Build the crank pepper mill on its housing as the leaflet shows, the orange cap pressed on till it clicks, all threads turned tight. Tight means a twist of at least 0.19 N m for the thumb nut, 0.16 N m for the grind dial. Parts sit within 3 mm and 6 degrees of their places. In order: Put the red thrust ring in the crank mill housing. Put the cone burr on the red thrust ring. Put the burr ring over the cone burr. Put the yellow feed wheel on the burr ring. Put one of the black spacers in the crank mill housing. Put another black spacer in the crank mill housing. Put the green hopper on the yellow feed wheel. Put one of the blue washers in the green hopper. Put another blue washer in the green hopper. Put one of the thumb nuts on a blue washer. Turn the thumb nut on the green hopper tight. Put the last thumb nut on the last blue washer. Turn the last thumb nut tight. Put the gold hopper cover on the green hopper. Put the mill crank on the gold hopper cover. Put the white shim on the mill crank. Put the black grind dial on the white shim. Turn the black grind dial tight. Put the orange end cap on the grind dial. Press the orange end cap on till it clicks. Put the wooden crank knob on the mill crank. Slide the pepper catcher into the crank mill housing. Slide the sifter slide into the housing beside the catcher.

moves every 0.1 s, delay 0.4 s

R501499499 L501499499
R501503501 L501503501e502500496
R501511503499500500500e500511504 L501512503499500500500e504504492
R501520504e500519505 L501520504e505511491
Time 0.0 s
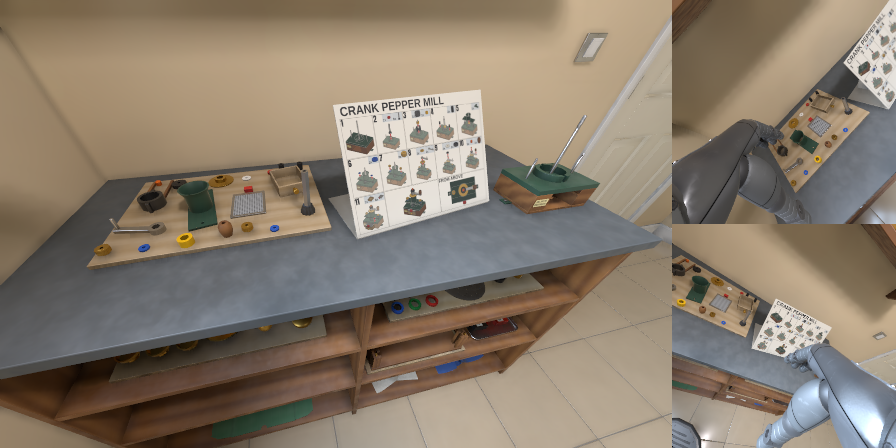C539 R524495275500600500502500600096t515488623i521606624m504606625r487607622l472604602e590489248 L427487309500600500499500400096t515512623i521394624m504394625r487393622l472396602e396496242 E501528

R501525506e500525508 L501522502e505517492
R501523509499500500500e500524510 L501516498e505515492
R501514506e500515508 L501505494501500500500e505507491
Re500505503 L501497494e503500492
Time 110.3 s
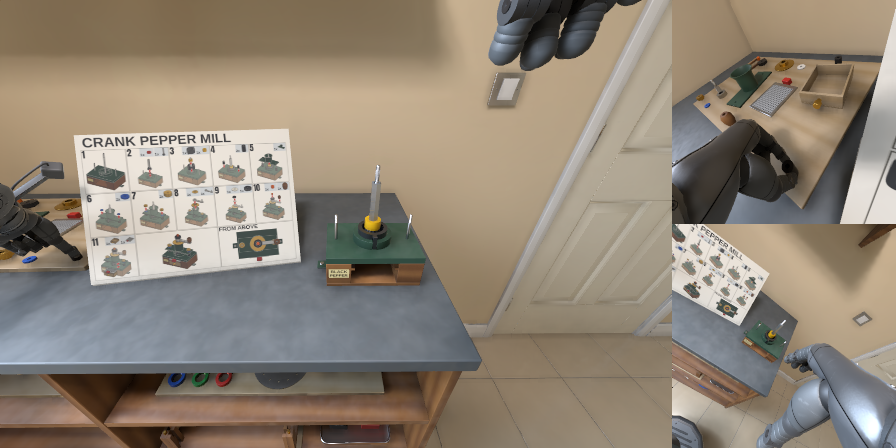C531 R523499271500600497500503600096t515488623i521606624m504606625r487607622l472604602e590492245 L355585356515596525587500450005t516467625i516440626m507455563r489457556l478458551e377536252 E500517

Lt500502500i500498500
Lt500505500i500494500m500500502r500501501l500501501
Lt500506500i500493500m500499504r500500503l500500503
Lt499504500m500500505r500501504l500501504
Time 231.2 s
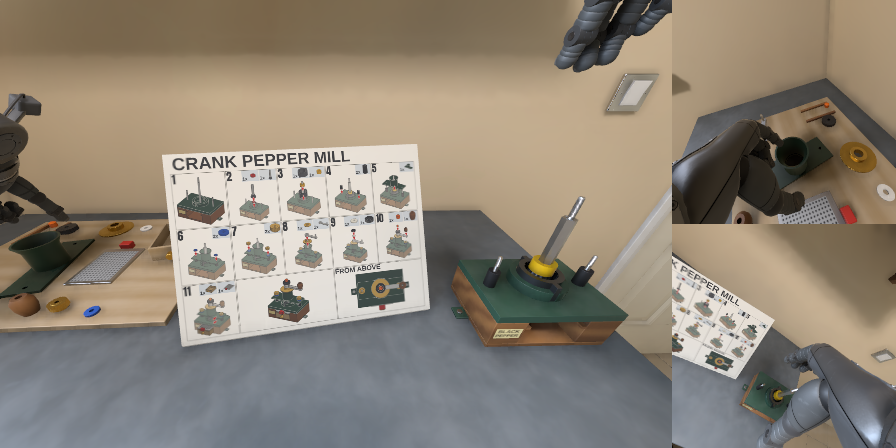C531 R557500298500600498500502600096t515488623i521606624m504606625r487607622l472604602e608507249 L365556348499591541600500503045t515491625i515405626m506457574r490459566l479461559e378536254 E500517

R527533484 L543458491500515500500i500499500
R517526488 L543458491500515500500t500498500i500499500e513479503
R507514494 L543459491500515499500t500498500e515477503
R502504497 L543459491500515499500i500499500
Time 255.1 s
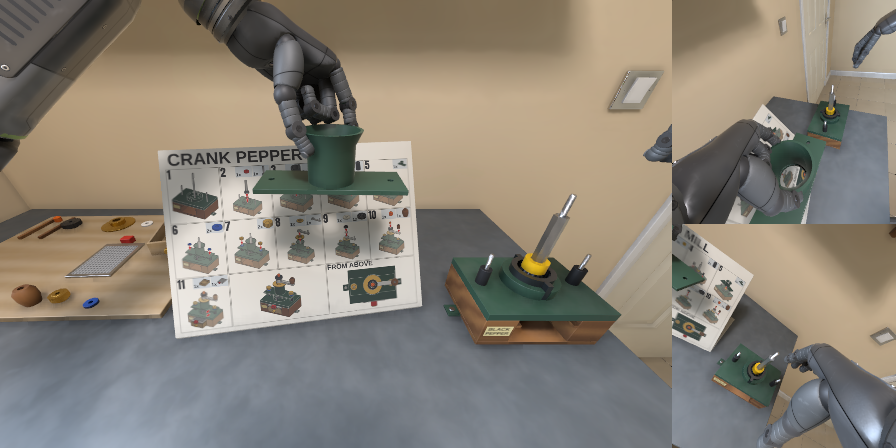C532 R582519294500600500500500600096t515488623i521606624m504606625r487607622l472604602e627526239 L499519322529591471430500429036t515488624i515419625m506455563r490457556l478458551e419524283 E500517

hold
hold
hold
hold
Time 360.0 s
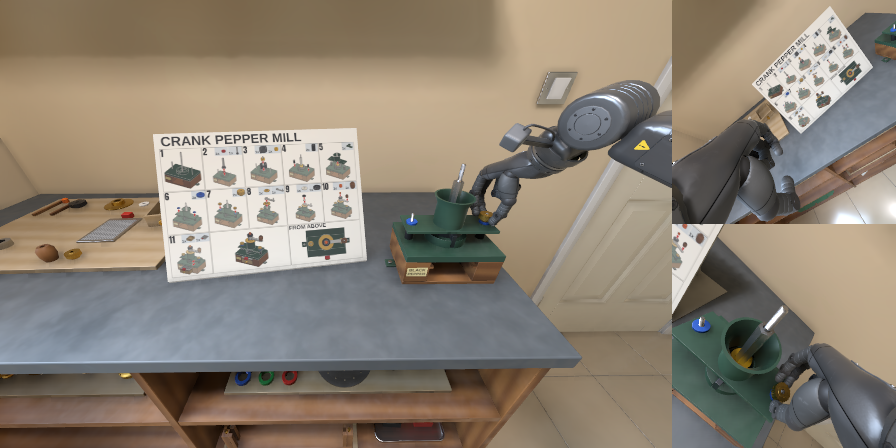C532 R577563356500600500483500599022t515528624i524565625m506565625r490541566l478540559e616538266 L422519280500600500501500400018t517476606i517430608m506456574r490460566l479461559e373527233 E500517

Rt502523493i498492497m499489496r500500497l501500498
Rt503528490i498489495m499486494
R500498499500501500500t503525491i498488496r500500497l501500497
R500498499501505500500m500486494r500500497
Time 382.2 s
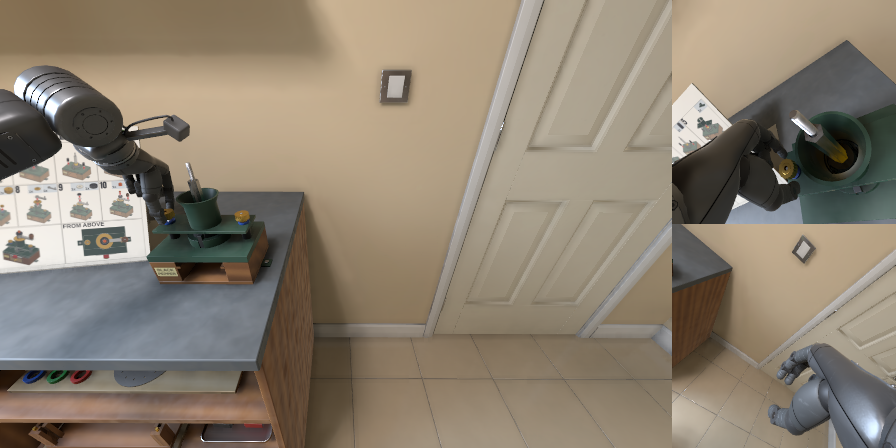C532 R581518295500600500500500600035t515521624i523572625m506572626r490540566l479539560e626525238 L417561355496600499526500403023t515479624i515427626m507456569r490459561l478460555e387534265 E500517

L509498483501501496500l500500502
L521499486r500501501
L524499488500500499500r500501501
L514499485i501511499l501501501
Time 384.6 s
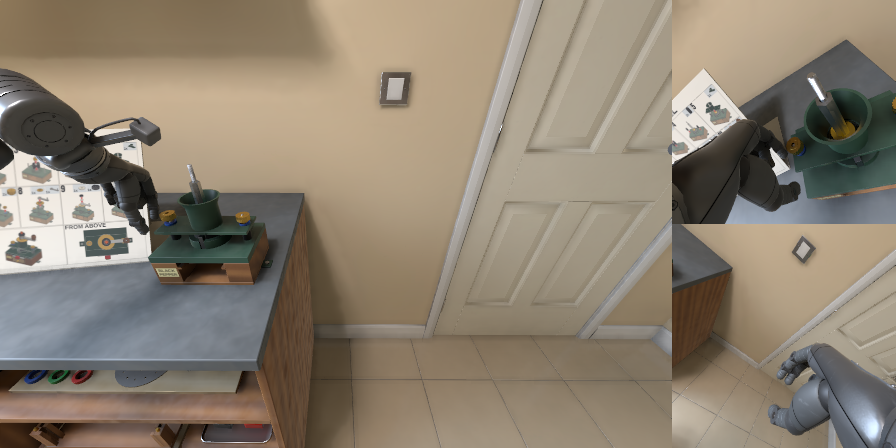C531 R581519295500600500500500600035t515521624i523572625m506572626r490540566l479539560e627525239 L413561349500600500525500403023t515480625i515427625m506456574r490460566l479461560e381536260 E500517

L491497485i500505500
L473499489i500501500e487504485
L467500497i500499500e489504487
L468501506i498493501
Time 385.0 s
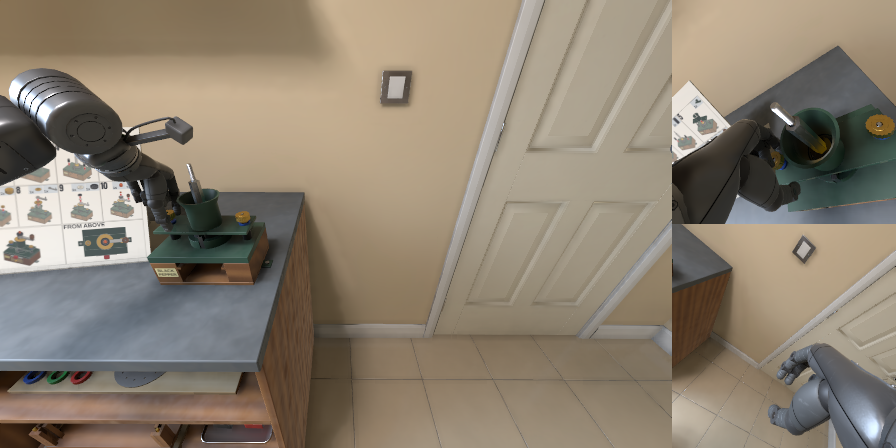C532 R581519295500600500500500600035t515521624i523572625m506572626r490540566l479539560e626525238 L424562349500600500525500403024t515480624i515425625m506456574r490460566l479461560e385535263 E500517

L485502513i497489501
L508502515i498492501
L527499509i500499500
L534497500
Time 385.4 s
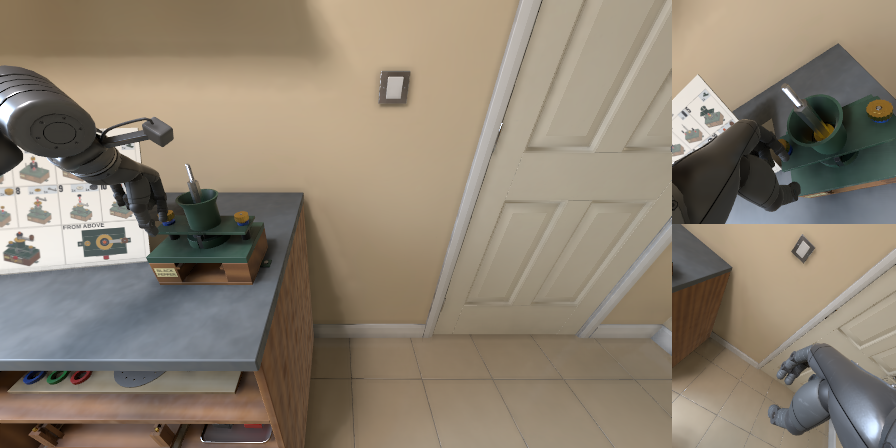C532 R581519295500600500500500600035t515521624i523572625m506572626r490540566l479539560e626525239 L415561346500600500525500403019t515480624i517435624m506456574r490460566l479461560e380536259 E500517

L530497492i502506500
L513498485i502511499
L491498485
L472499489i500501500e486503483
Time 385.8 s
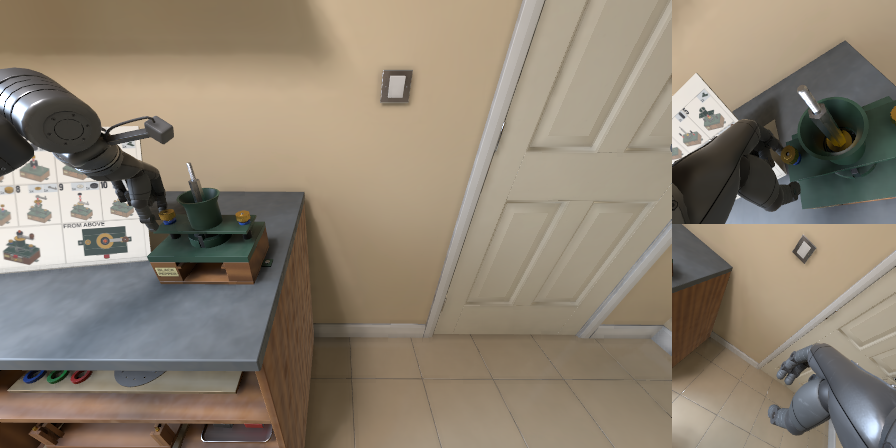C532 R581519295500600499500501600035t515521624i523572625m506572626r490540566l479539560e627525238 L417562351500600499526499403026t515480624i513421626m506456574r490460566l479461560e384535262 E500517

L466500497
L468501506i498493501
L485503513i497488502
L509501515
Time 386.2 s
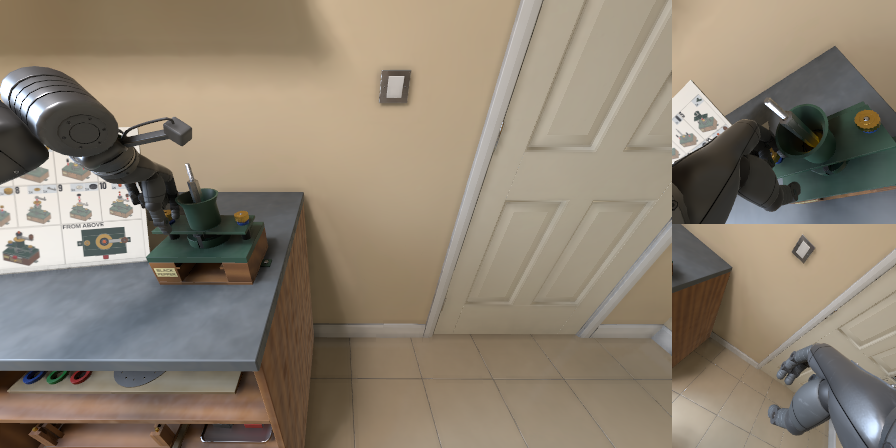C532 R581519295500600500500500600035t515521624i523572625m506572626r490540566l479539560e626525238 L422561347500600500525500403022t515480624i516430625m506456574r490460566l479461560e382535260 E500517

L527498509i500499500
L535497500
L529498491i502506499
L513498484i502510499
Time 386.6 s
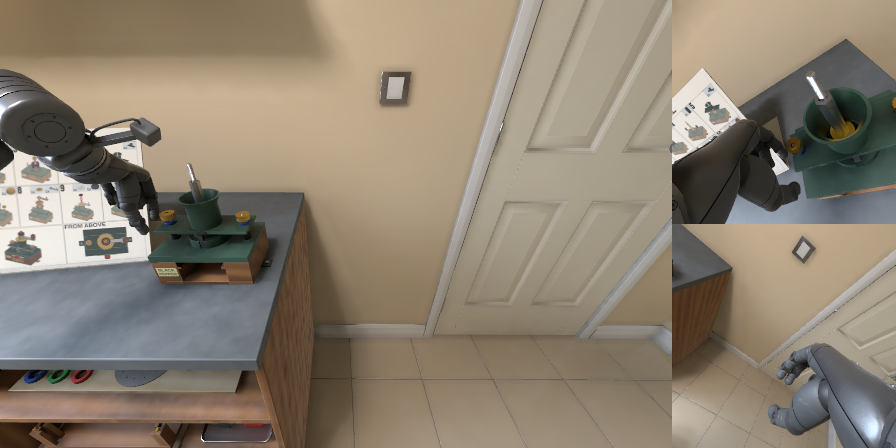C532 R581519295500600500500500600035t515521624i523572625m506572626r490540566l479539560e627525238 L413562349500600500525500403023t515480625i515427626m506456574r490460566l479461560e381536259 E500517

L498498486
L495499492i500501500
Li499499500
hold
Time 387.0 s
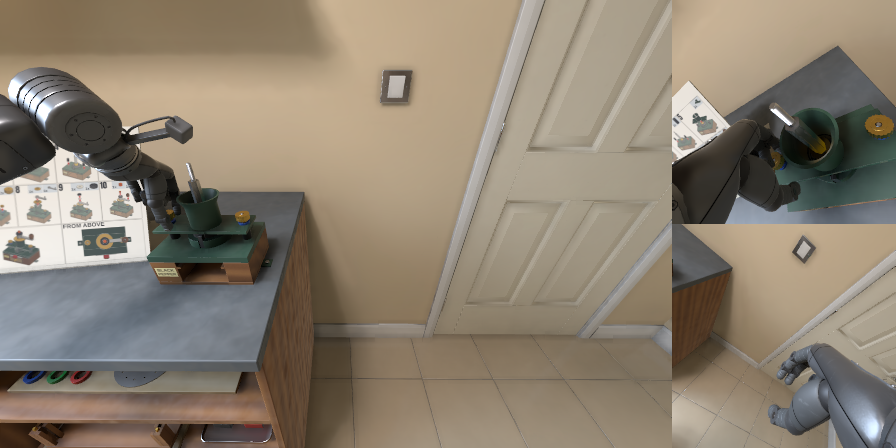C532 R581519295500600500500500600035t515521624i523572625m506572626r490540566l479539560e627525238 L424562350500600499525500403025t515480624i515424626m506456574r490460566l479461560e385534263 E500517

hold
L484499497
L470499497e489504487
L465500502
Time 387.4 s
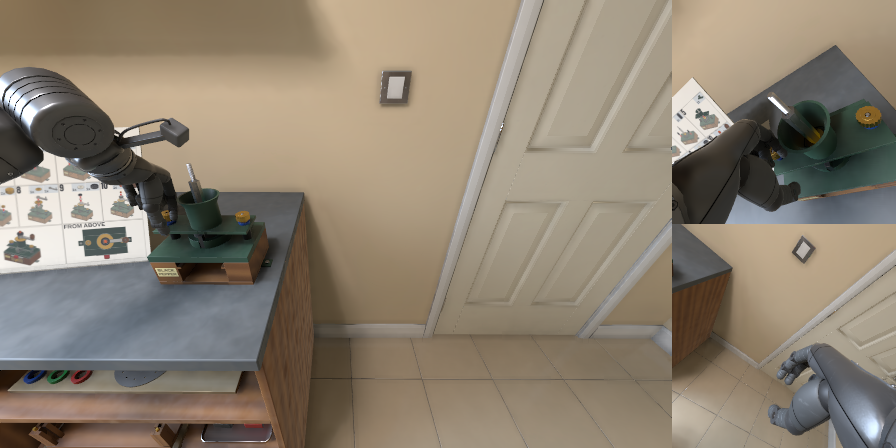C532 R581519295500600500500500600035t515521624i523572625m506572626r490540566l479539560e627525238 L423561347500600500525500403023t515480624i515427625m506456574r490460566l479461560e384535262 E500517

L472501509i497490502
L495503515i498488502
L518501513i499496501
L533498505i501500500
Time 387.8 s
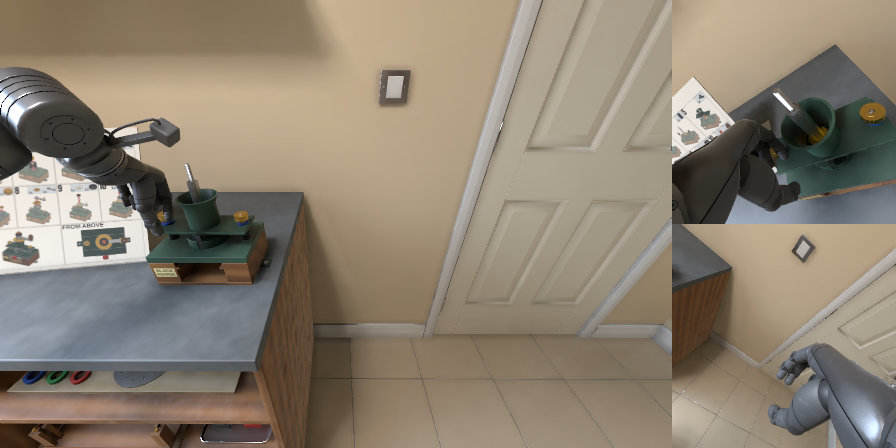C532 R581519295500600500500500600035t515521624i523572625m506572626r490540566l479539560e626525238 L417561346500600500524500403019t515480624i517436623m506456574r490460566l479461560e380536259 E500517

L534497496i501503500
L522498487i502508499
L502498483i501509499
L479498487i500502500e487502484
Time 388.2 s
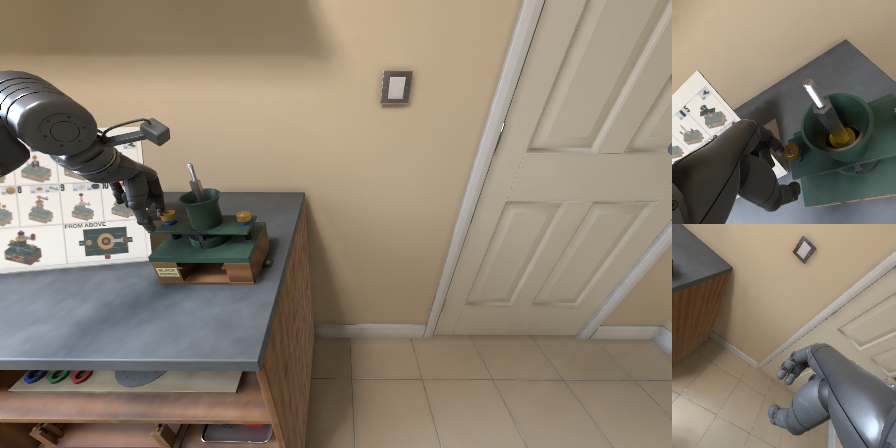C532 R581519295500600499500501600035t515521624i523572625m506572626r490540566l479539560e627525238 L417562351500600499525499403026t515480624i513422626m506456574r490460566l479461560e385535263 E500517

L467499493
L467500502i498496501
L474502510i497489501
L497503515i498488501
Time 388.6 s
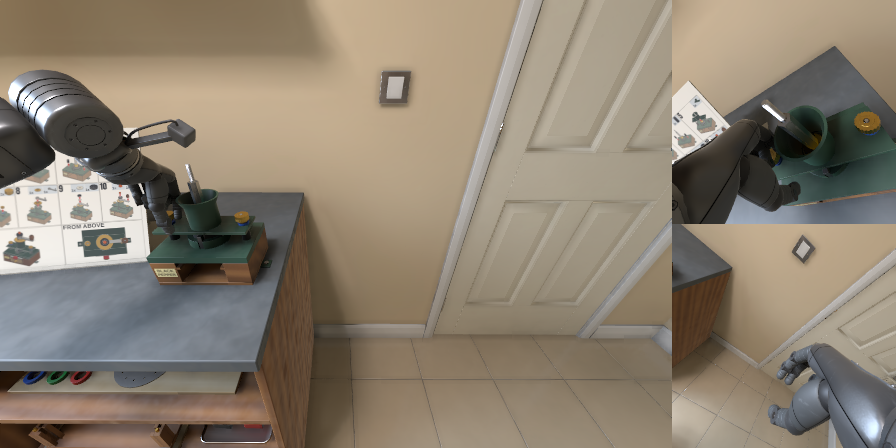C532 R581519295500600500500500600035t515521624i523572625m506572626r490540566l479539560e626525238 L423562347500600500525500403023t515480624i515428625m506456574r490460566l479461560e383535261 E500517

L518501513i499496500
L532497505i500501500
L533497496
L522498487i502508500
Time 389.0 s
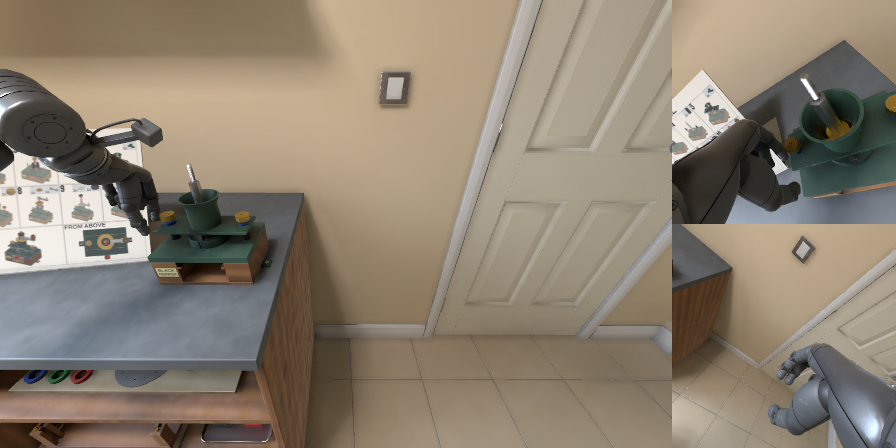C532 R581519295500600500500500600035t515521624i523572625m506572626r490540566l479539560e627525239 L413562349500600500525500403023t515480625i515427625m506456574r490460566l479461560e382537260 E500517

L503498483i502510499e494499492
L480498487i501503500e488501485
L467499493i500500499
L466501502i498496500
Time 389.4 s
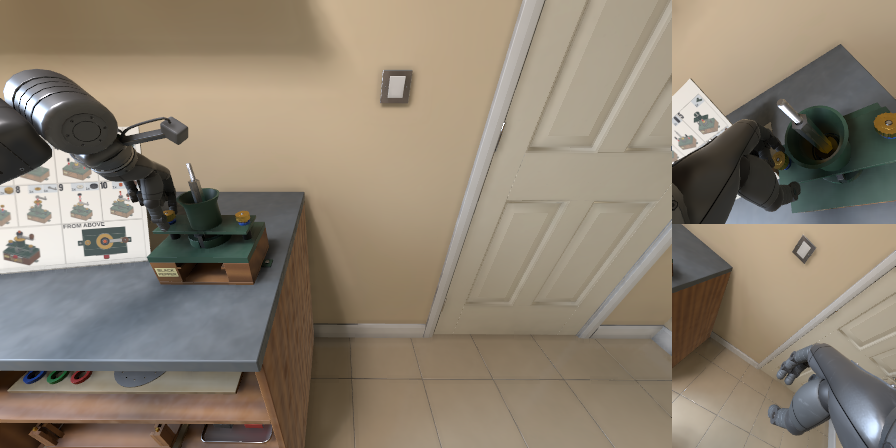C532 R581519295500600500500500600035t515521624i523572625m506572626r490540566l479539560e627525238 L422562351500600500525500403027t515480624i514420626m506456574r490460566l479461560e385535263 E500517

L474502510i497489502
L497503515i497488502
L518500513i499496501
L532497505i500501500
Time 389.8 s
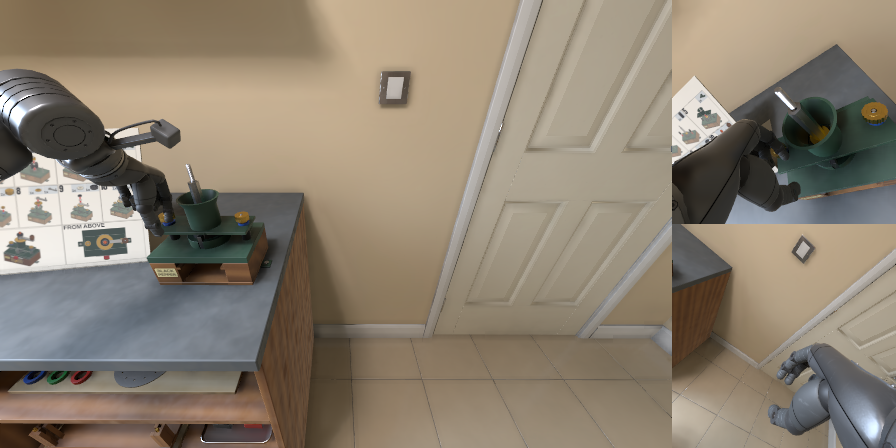C531 R581519295500600500500500600035t515521624i523572625m506572626r490540566l479539560e626525238 L419561346500600500524500403019t515480624i517436624m506456574r490460566l479461560e381536260 E500517

L533497496
L522498487i502508499
L502498483i502509499
L480498486i501503500e487502484
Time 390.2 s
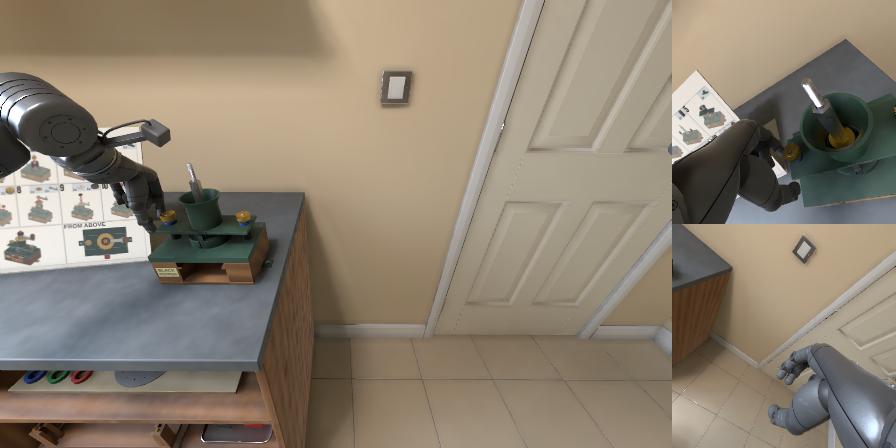C532 R581519295500600499500501600035t515521624i523572625m506572626r490540566l479539560e627525238 L416562351500600499525499403025t515480624i514423626m506456574r490460566l479461560e383536261 E500517

L468500493i500501500
L466500502i498497500
L474502510i497490501
L496502515i497488502
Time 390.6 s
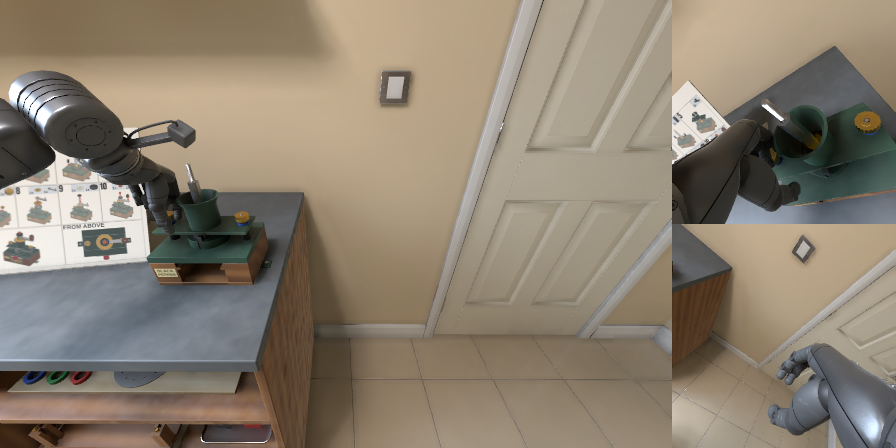C532 R581519295500600500500500600035t515521624i523572625m506572626r490540566l479539560e626525238 L423562348500600500525500403023t515480624i515427625m506456574r490460566l479461560e384535262 E500517

L518501513i499496501
L532498505i501500500
L534497496
L522498488i502508499e503493500
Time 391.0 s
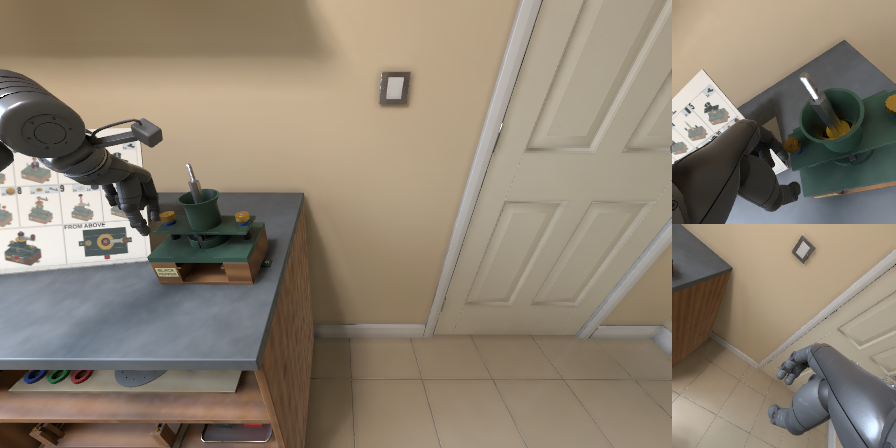C532 R581519295500600500500500600035t515521624i523572625m506572626r490540566l479539560e627525239 L413562348500600500525500403022t515480624i515429625m506456574r490460566l479461560e381537259 E500517

L502498484i501509499e494497491
L480499486i500502500
L468500492
L466501502
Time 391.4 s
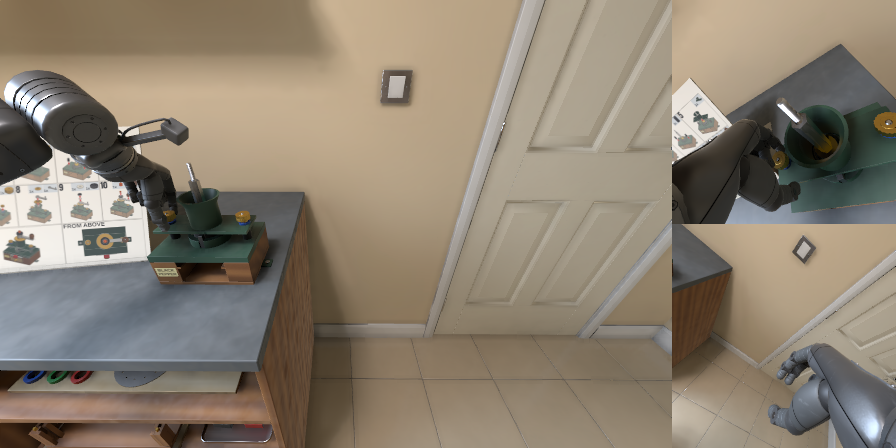C532 R581519295500600500500500600035t515521624i523572625m506572626r490540566l479539560e627525238 L422562350500600500525500403027t515480624i515420626m506456574r490460566l479461560e385535263 E500517

L471502510i498491501
L494503515i497487502
L515501514i498492501
L519498507i499499500
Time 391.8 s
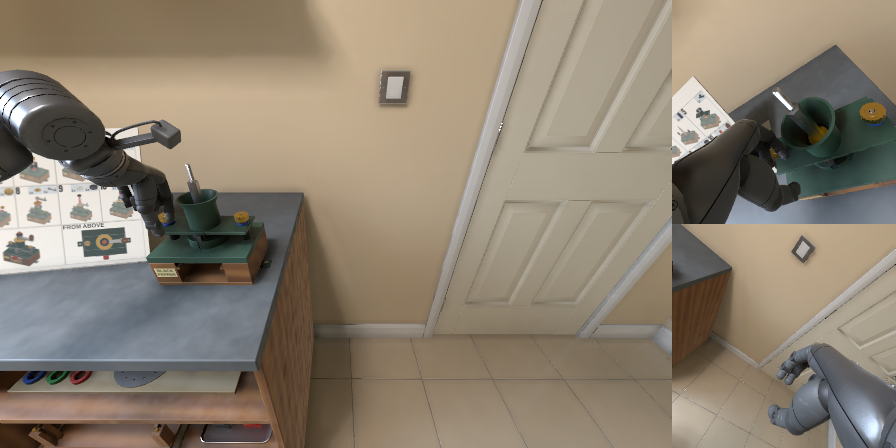C532 R581519295500600500500500600035t515521624i523572625m506572626r490540566l479539560e626525238 L417561346500600500524500403019t515480624i518436624m506456574r490460566l479461560e380536259 E500517

L510497501
Li501506500
Li502508499
Li502509499
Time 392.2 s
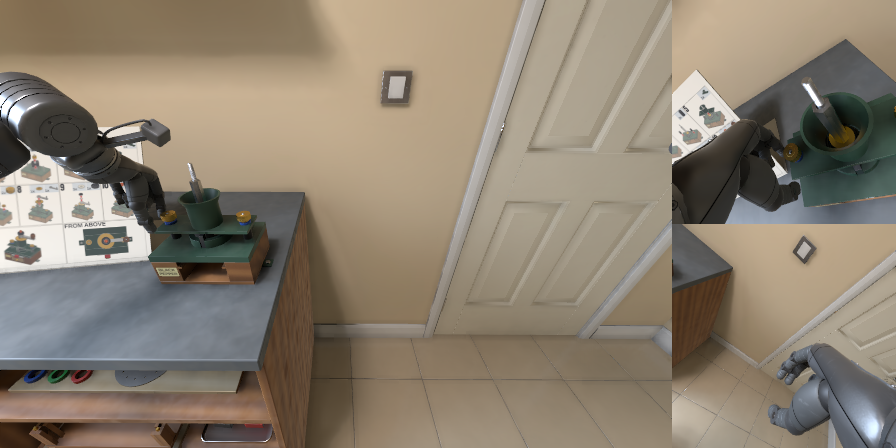C532 R581519295500600499500501600035t515521624i523572625m506572626r490540566l479539560e627525238 L416562351500600499525499403025t515480624i514424626m506456574r490460566l479461560e384536261 E500517

Lt500501500i501504500m500500501
Lt500507501i501496501m499499512
Lt500519501i502485501m499486535
Lt500527500i506479500m499463547
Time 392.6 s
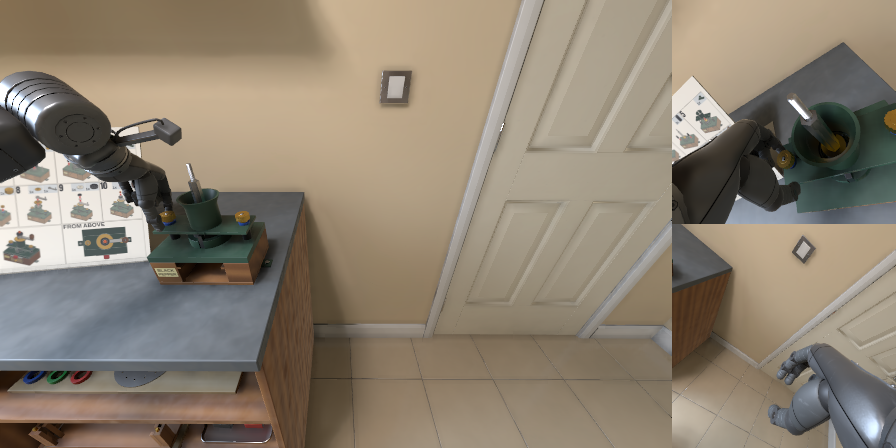C532 R581519295500600500500500600035t515521624i523572625m506572626r490540566l479539560e627525238 L418562351500600500525500403026t515480624i515421626m506456574r490460566l479461560e384536262 E500517

Lt500525498i508479498m500442538
Lm501456517
Li504494498m501463507
L498509502m501466501
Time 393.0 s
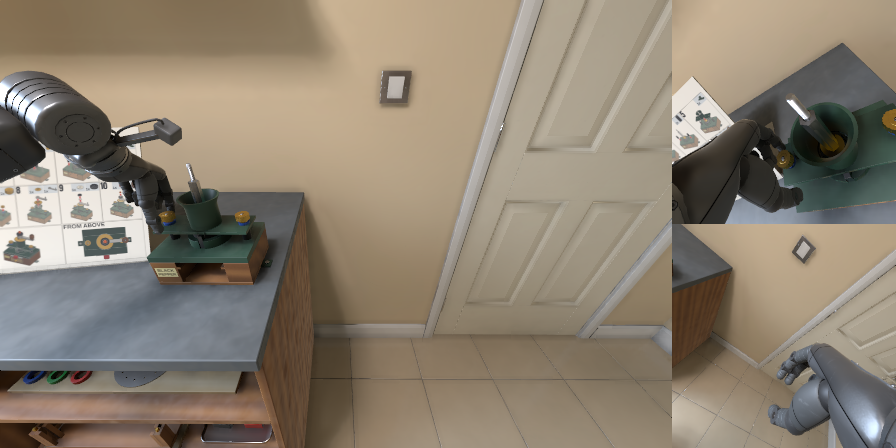C532 R581519295500600500500500600035t515521624i523572625m506572626r490540566l479539560e627525238 L418562351500600500525500403045t515492626i516412627m505452598r490460566l479461560e384536263 E500517

Lm501485499
Lt500501500m500496500
L499497499501498500500t500490501i500505500m500511501
L498498504500495500500t500484501i500510500m500515500
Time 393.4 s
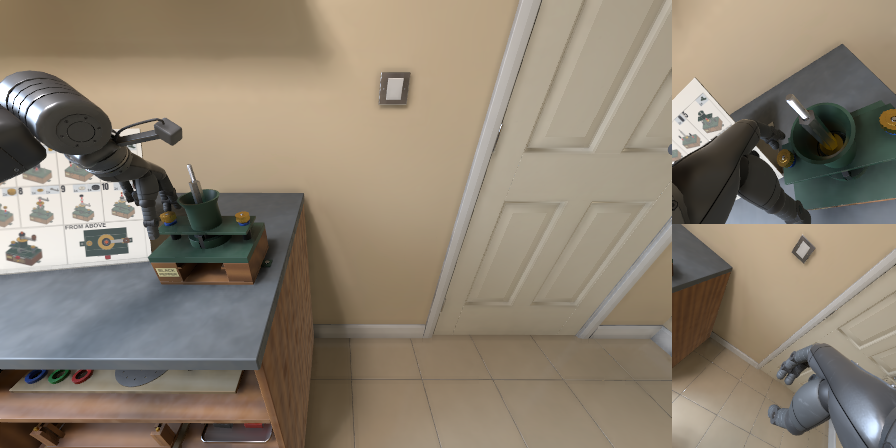C532 R581519295500600499500501600035t515521624i523572625m506572626r490540566l479539560e626525238 L418562352500600500525500403096t515512623i524397625m506397625r490460566l479461560e384536263 E500517

L496501509500492500500t500487501i500509500m500512500
L496502510500490500500t500491500i500505498m500512500
L497501507500490500500t500494500i500507499m500513500
L498499502500490500500t500499499i500511500m500512501
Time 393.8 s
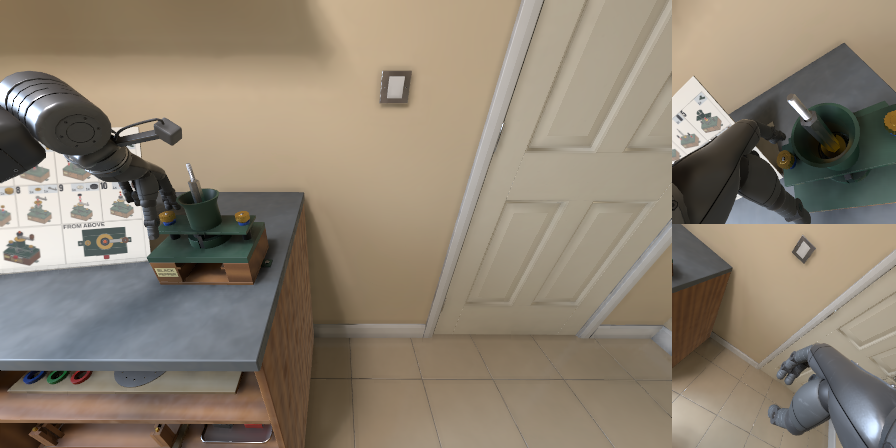C532 R581519295500600500500500600035t515521624i523572625m506572626r490540566l479539560e627525238 L418562352500600500527500404095t515509624i524401626m506397625r490460566l479461560e384536263 E500517

L500498500500491500500t500500498i500513500m500512500e506494503
L500498499500490500500t500494499i500512500m500512500
L500498499501490500500t500490500i500511500m500505500
L500499499501490500500t500489500i500505500m500505500
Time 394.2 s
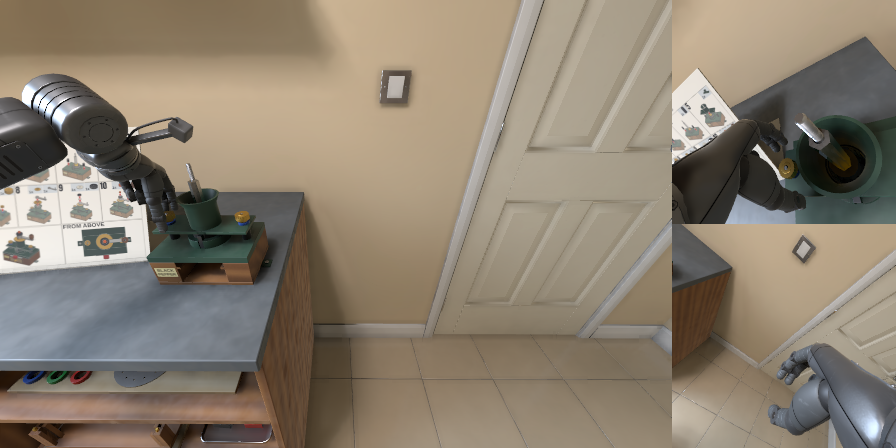C532 R581519295500600500500500600035t515521624i523572625m506572626r490540566l479539560e627525238 L416563355500600500539500408067t515494625i524411625m506414625r490460566l479461560e387535266 E500517

L500499498500491500500t500489500i500504500m500503500
L500499499500491500500t500498500l500500499
L500499499500491500500t500500499i500501500
L500499499500491500500t500497500
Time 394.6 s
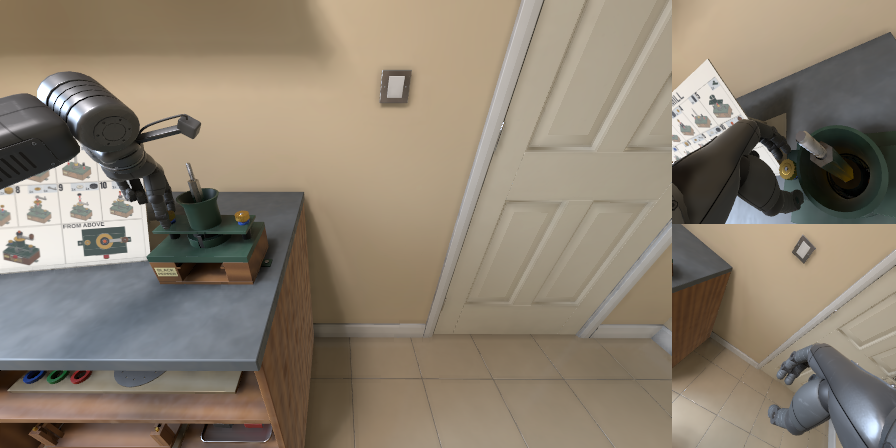C532 R581518295500600500500500600035t515521624i523572625m506572626r490540566l479539560e626525238 L416562355500600500551500414048t515488624i524426626m506425625r490460566l479461560e389533267 E500517

L500499499500492500500t500495500i500502500m500502500
Lt500498500i501500500m500499500
Lt500499500i500501500m500501500
Lt500499500i500499500m500499500
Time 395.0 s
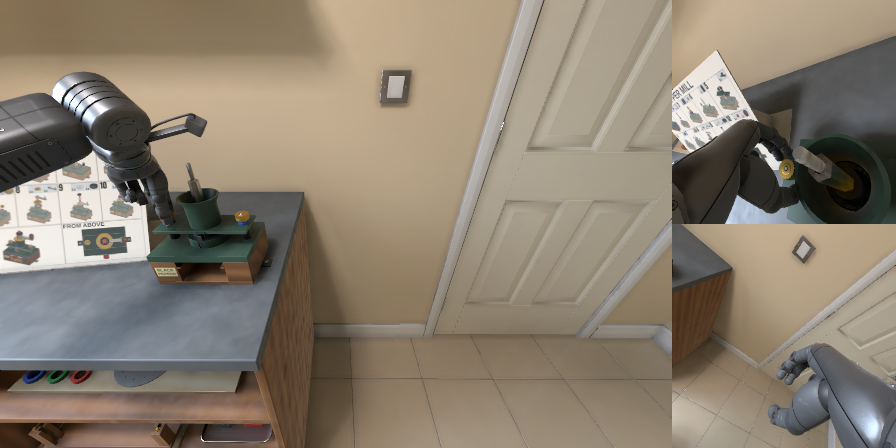C532 R581518295500600500500500600035t515521624i523572625m506572626r490540566l479539560e626525238 L416562355500600500561500421040t515483624i524428625m506428625r490460566l479461559e391532268 E500517

hold
Lt500498500i500503500m500503500
L500498498t500495500i500505500m500505500
L500498497499501501500i500505500m500505500
Lt500496500i500505500m500505500
L500499498500500500500t500496500i500505500m500505500
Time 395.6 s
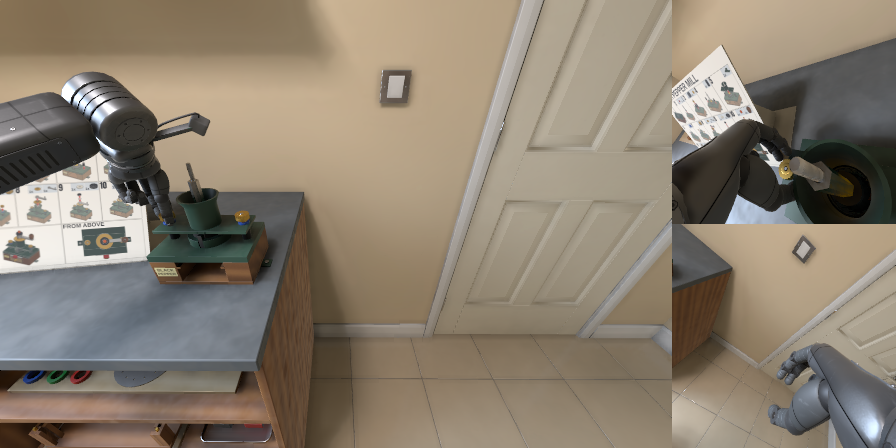C532 R581518295500600500500500600035t515521624i523572625m506572626r490540566l479539560e626525238 L416563355500600500566500424035t515479624i524429625m506428625r490460566l479461559e392532269 E500517

Lt500496500i500505500m500505500
Lt500496500i500501500m500505500
Lt500501500m500505500
Lt501487496i499508497m500506497r500500499
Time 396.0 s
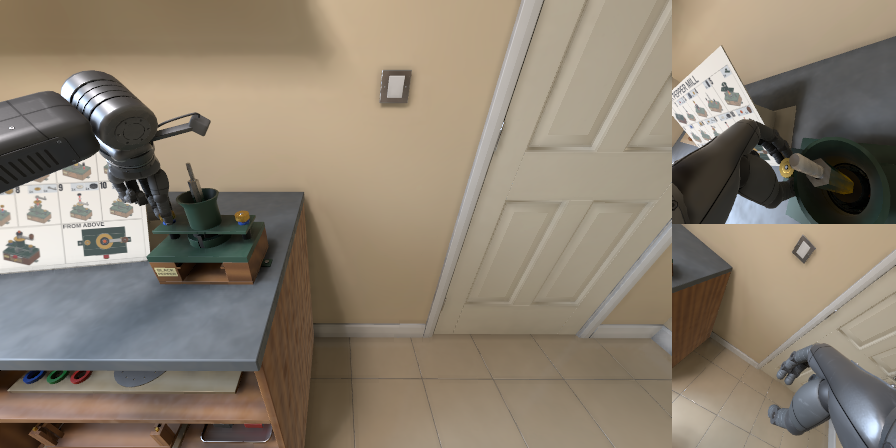C532 R581518295500600500500500600035t515521624i523572625m506572626r490540566l479539560e626525238 L416562355500600499565500424025t515474624i524434625m506434625r490460566l479461559e392531269 E500517

Lt502474491i498515495m499511494r500500497l500500498
Lt503473490i498515495m499512494l501500497
Lr500500497
L500498499500501500500r500500497l501499497
L499498499500505500500r500500497
L499498499500510500500t502475491r500500497l500500498
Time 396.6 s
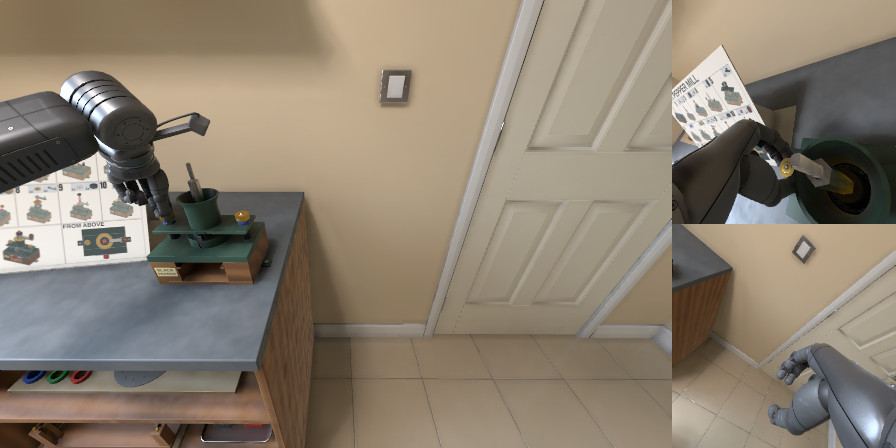C532 R581518295500600500500500600035t515521624i523572625m506572626r490540566l479539560e627525238 L416562355500600500565500424018t515471624i524437625m506439625r490460565l479461559e392531269 E500517

L499499499500513500500r500500497l500500498
L500499499500514500500t502473490i497515495l500500498
L500499499500514500500t501469487i496517494m500513494r500499498l500499498e493501493
L500499499500514500500t501466485i496519493m500514493r500499498
